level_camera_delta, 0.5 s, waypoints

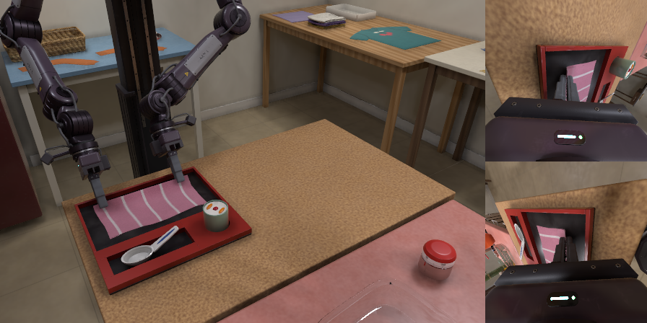R -356 616 783, 31 80 -52, -41 60 68, 2. L -179 615 889, 31 80 -52, 41 -60 -69, 2. Base. Camera 642, -1 54 84, 100 1 0

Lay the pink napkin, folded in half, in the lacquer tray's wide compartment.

R500499500500500500521 L500500501500500500521 B500500500
